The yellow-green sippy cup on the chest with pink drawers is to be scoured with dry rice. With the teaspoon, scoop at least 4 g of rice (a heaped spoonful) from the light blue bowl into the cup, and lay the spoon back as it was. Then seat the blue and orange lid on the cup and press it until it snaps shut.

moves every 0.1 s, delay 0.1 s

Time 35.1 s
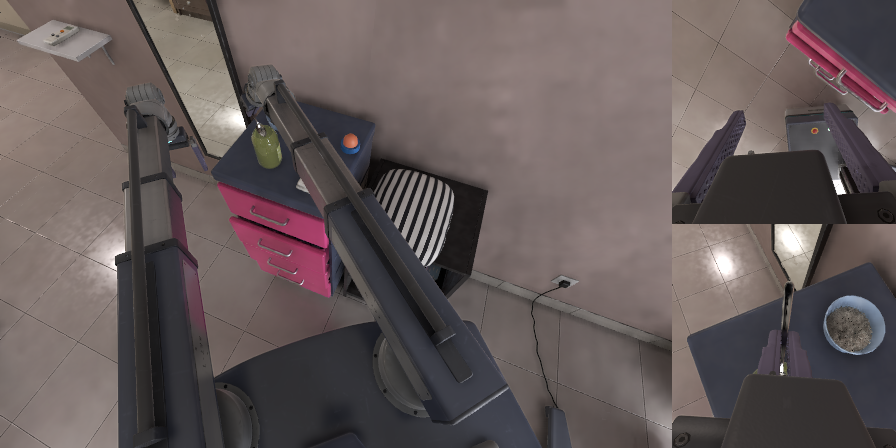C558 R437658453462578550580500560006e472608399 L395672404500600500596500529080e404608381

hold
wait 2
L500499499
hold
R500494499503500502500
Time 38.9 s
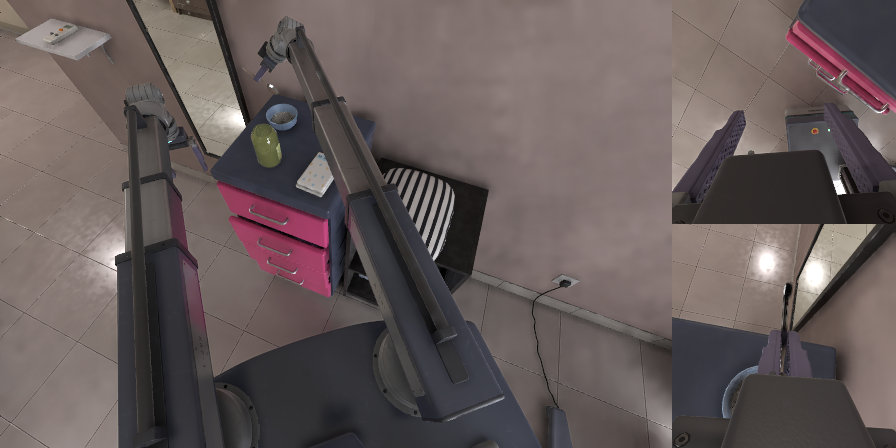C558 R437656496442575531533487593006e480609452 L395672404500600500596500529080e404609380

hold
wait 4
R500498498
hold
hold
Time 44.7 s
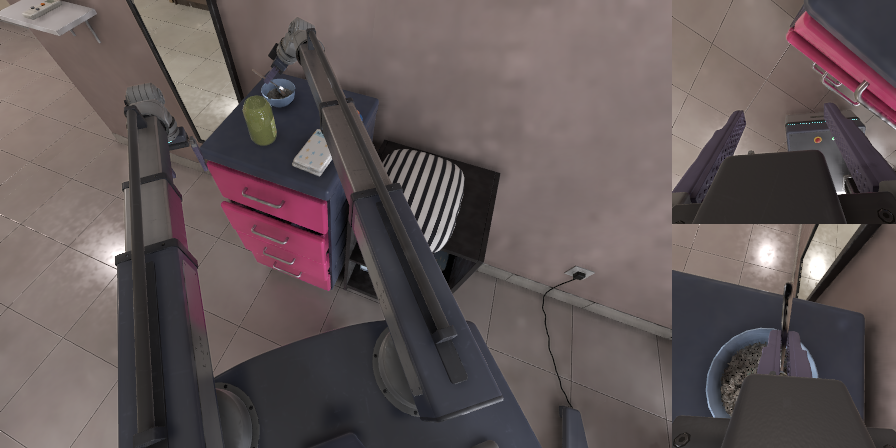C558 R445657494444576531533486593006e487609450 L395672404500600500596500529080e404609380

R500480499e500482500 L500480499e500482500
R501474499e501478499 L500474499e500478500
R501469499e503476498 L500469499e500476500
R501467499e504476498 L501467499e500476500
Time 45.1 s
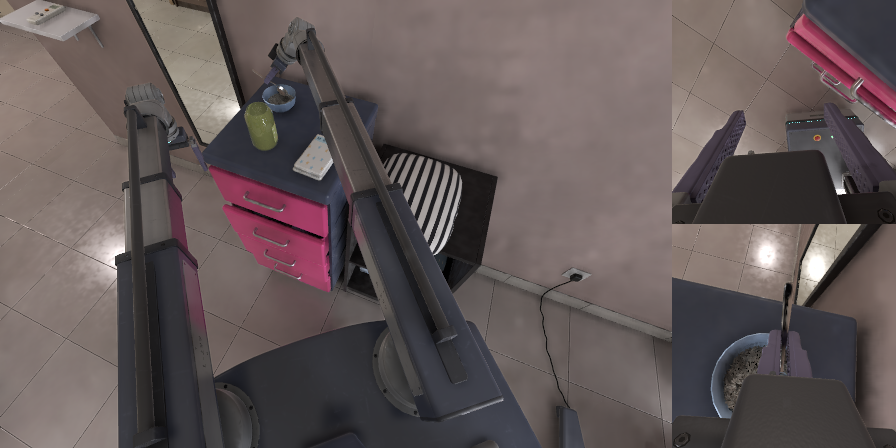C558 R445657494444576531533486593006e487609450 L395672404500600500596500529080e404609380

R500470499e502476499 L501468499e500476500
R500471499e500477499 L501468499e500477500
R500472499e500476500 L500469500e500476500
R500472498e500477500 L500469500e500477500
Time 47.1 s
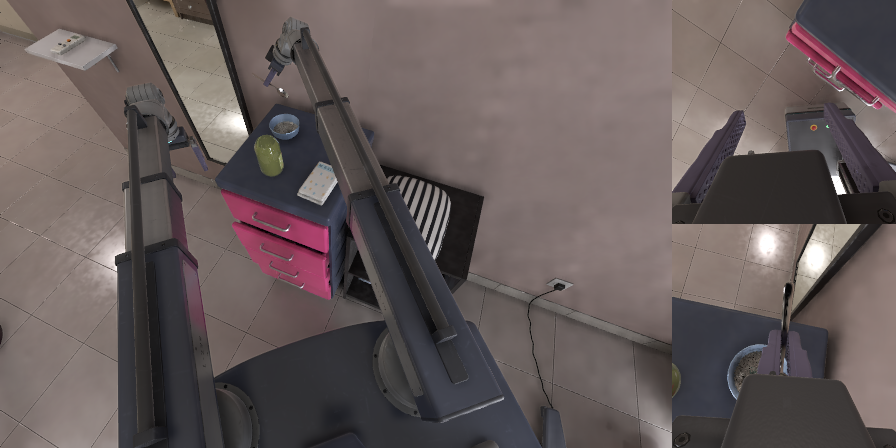C558 R444660493450582529532486594006e482609451 L395672404500600500596500529080e404609380

R489513469494498487500 L500498499
R488510460494498489500
R486507453494498492500
R487503449494498496500
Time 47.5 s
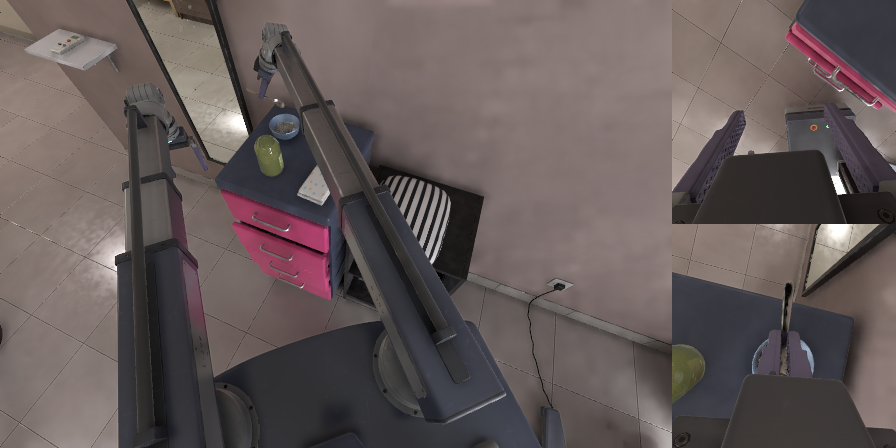C558 R440666482465591522528488595006e470609445 L395672404500600500596500529080e404609381

R488500449495498500500
R488499450495498501500
R488499451496498501500
R489499456496499501500
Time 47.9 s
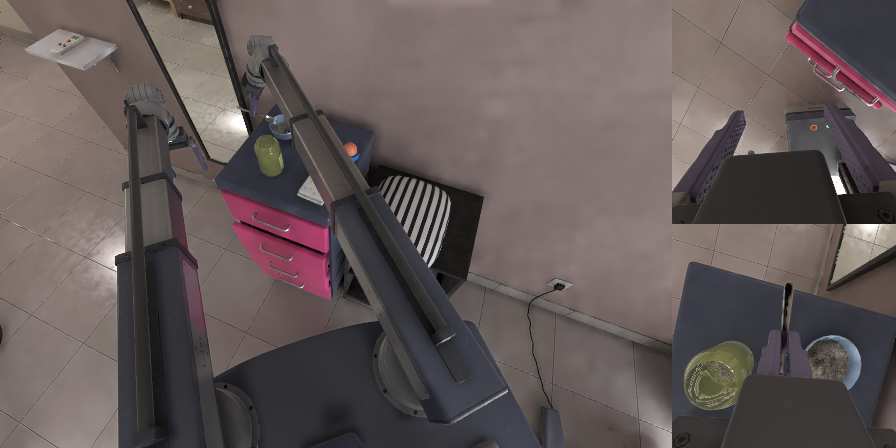C558 R434667462467593514525494597006e465609430 L395672404500600500596500529080e404609381

R491499463496499501500
R494499473497499501500
R496498482498499502500
R499494490500499506500
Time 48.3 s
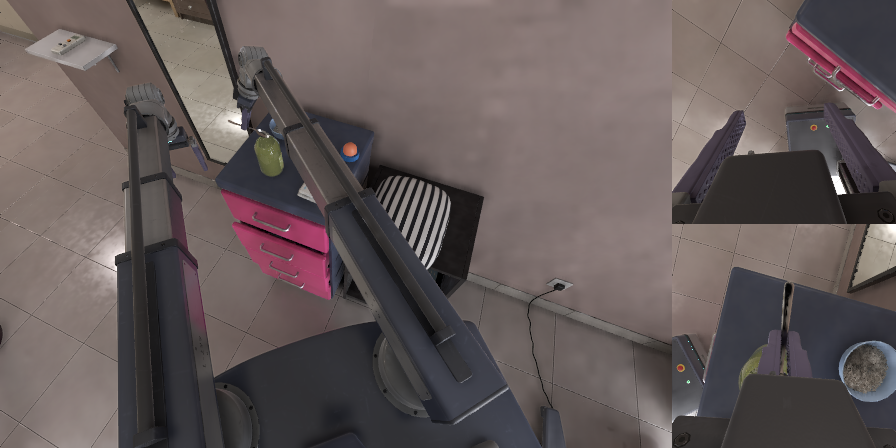C558 R430667448466594509523499597006e463609419 L395671404500600500596500529080e404609381

R502490496502500510500
R504485499503500514500
R504481499504500517500
R504479499504500517500
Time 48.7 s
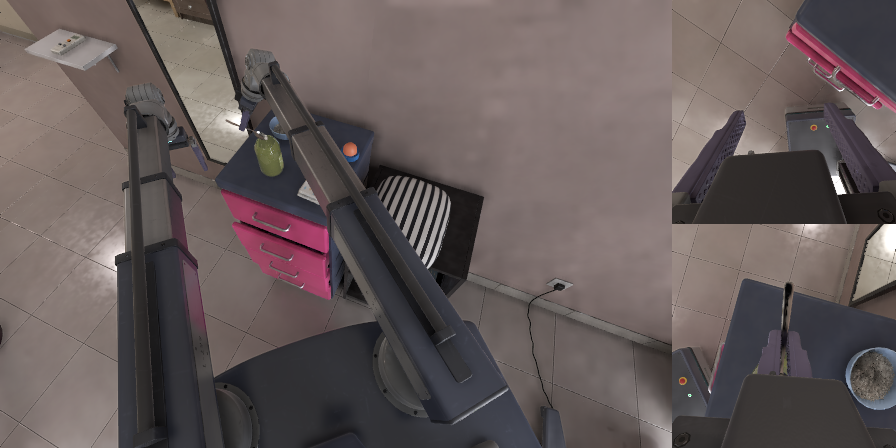C558 R430664445455589510523500597006e469609415 L395672404500600500596500529080e404609381

R504481498504500514500
R503488499502500508500
hold
hold
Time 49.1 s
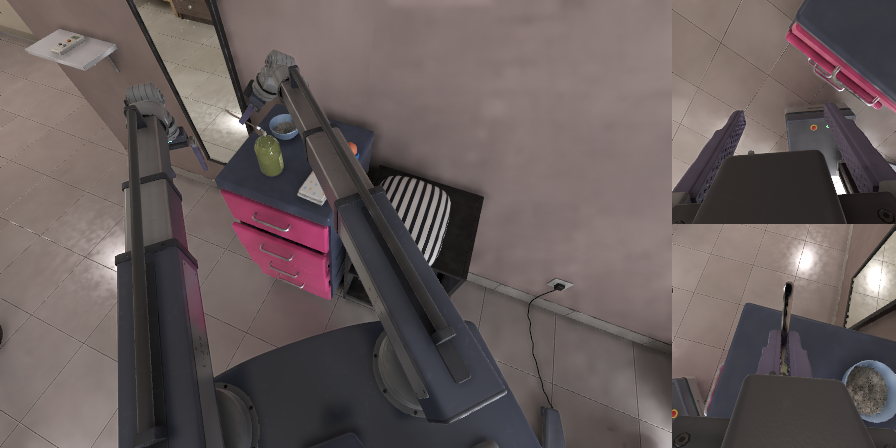C558 R431658444439578514523500597006e479609412 L395671404500600500596500529080e404609381

hold
hold
hold
hold
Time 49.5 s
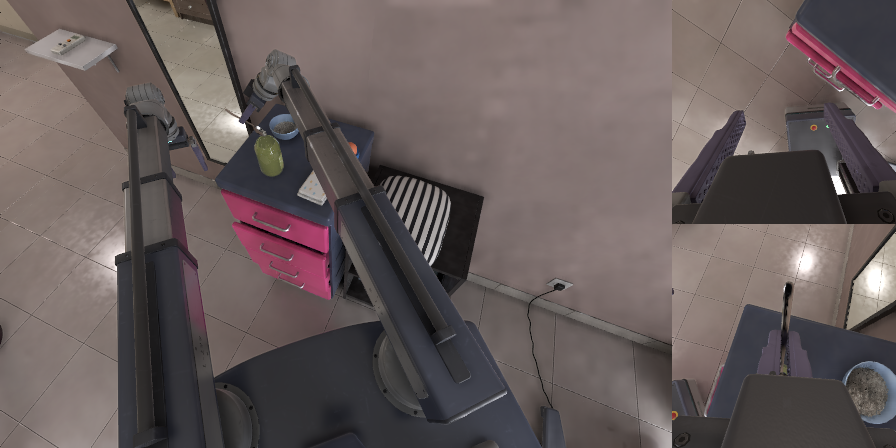C558 R431658444439578514523500597006e479609412 L395672404500600500596500529080e404609381

hold
hold
hold
R501500499 L500501499
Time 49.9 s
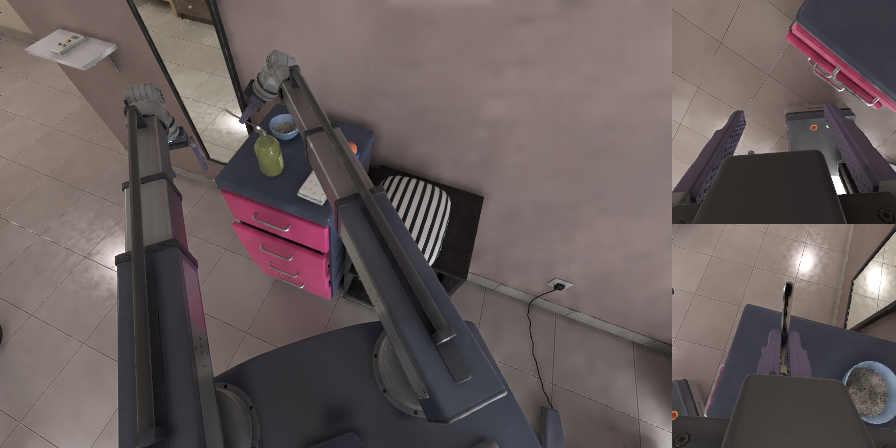C558 R431658444439578514523500597006e479609412 L395672404500600500596500529080e404609381

R501506499e500508499 L500506499e500508500
R501515499e500516500 L501515499e500516500
R500522499e499522500 L501522499e500522500
R500524499e499524500 L501524500e500524500
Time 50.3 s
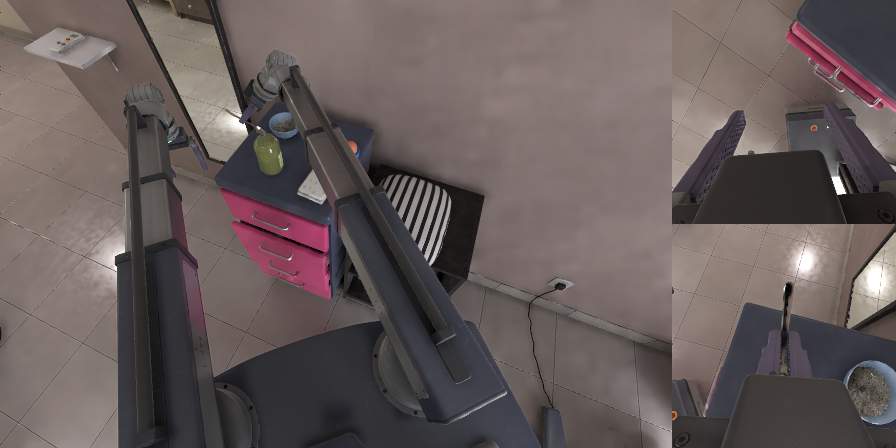C558 R431658444439578514523500597006e479609412 L395671404500600500596500529080e404609381

R500521499e500522500 L500521500e500522500
R501513499e500515500 L500514499e500515500
hold
hold
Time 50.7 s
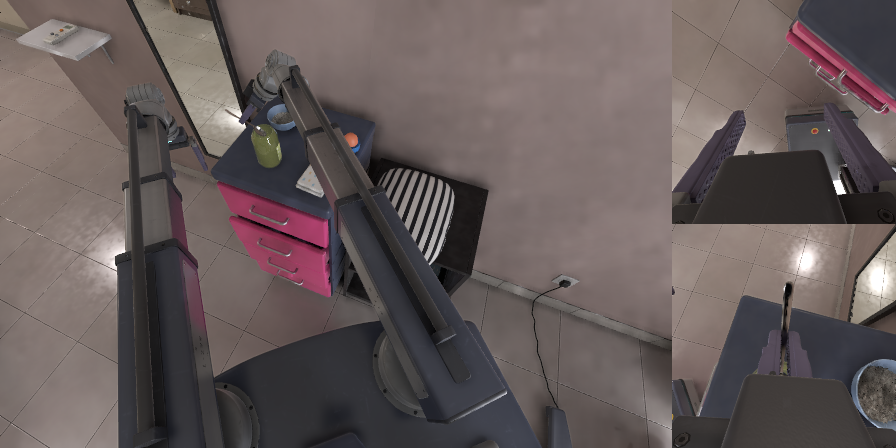C558 R431658444439578514523500597006e479609412 L395672404500600500596500529080e404609381

hold
R500498500
hold
hold
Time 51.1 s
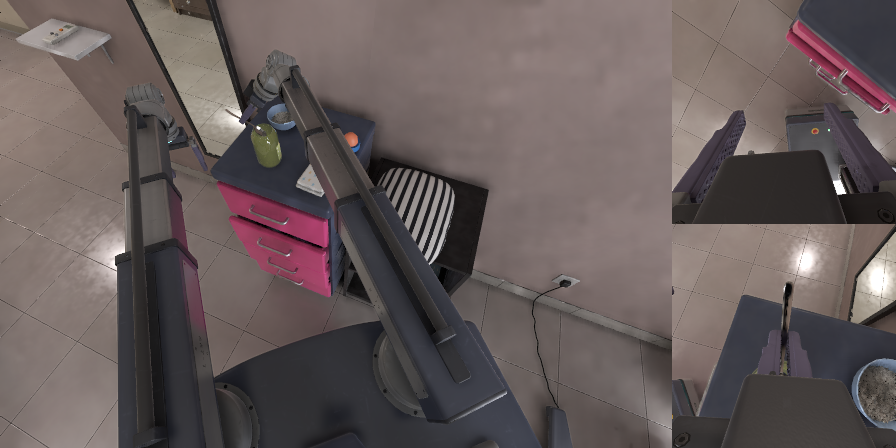C558 R431658444439578514523500597006e479609412 L395671404500600500596500529080e404609381

R501494499501500503500
R501488499502500507500
R502481499503500511500
R503477499503500514500
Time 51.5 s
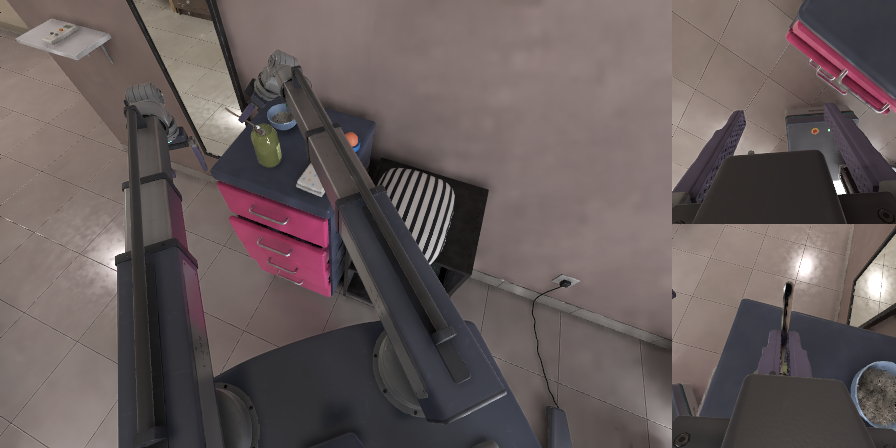C558 R431656444435575515523500597006e481609411 L395672404500600500596500529080e404609381

R503474498503500515500
R503472498503500516500
R505470498504500516500
R507468498504500516500
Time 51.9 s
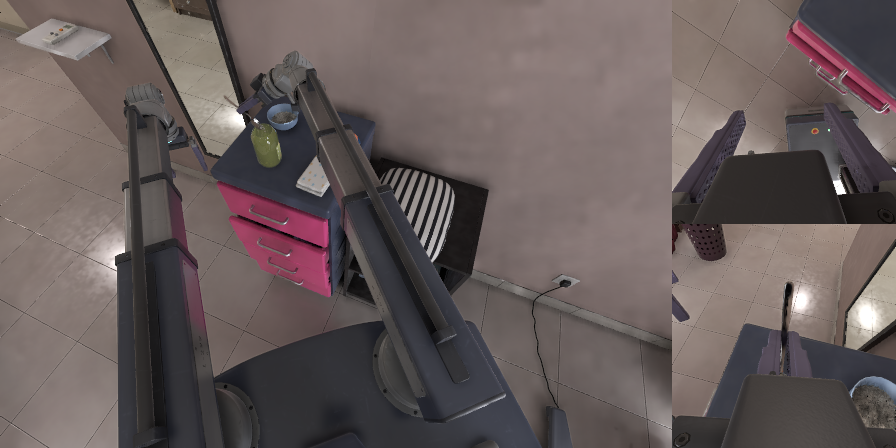C558 R432646444422560518523500597006e489609409 L395671404500600500596500529080e404609381

R509467498504500516500
R510465497504500517500
R509467497503500515500
R509471497503500513500
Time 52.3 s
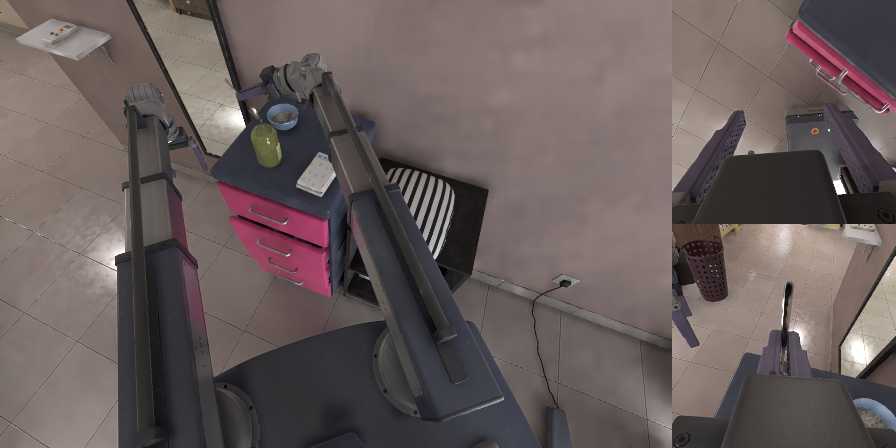C558 R435634444411540521523500597006e498609406 L395671404500600500596500529080e404609381

R505481498502500508500
R502491499501500504500
hold
hold
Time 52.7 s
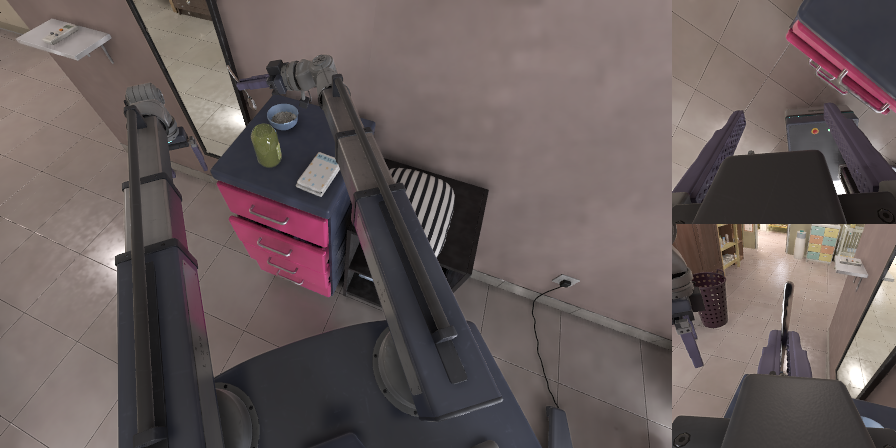C558 R438626443406528522523500597006e502609405 L395671404500600500596500529080e404609381

hold
hold
R499501505500502499500
R498505514499505497500
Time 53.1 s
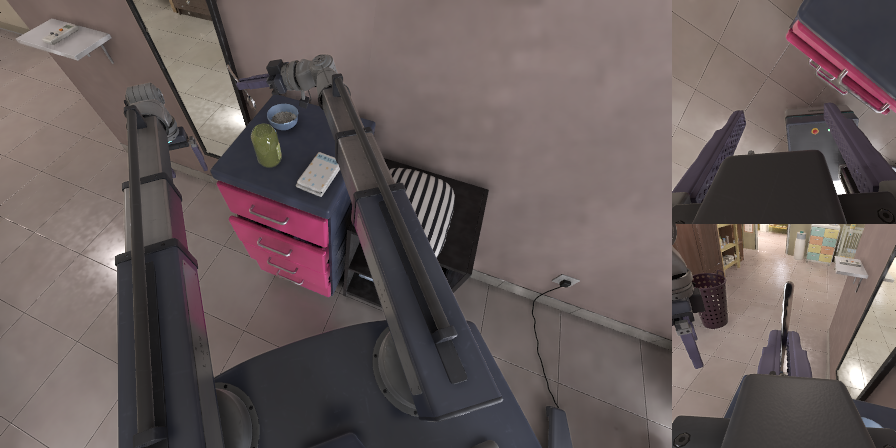C558 R438626443406528522523500597006e502609405 L395671404500600500596500529080e404609381

R497509526499509495500
R497513535498512493500
R497515540497514492500
R498516543497515492500
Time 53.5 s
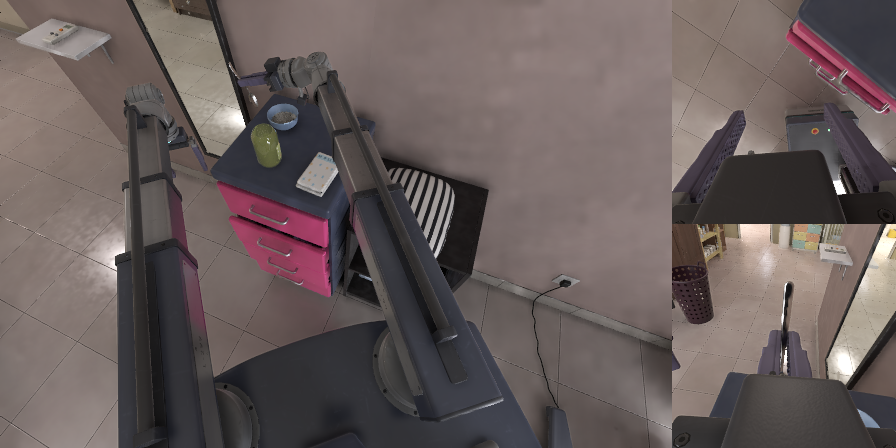C558 R437630453411533531533500594006e499609409 L395671404500600500596500529080e404609381

R500516543496516492500
R502516541496516492500
R503516538495516492500
R504516536495516492500
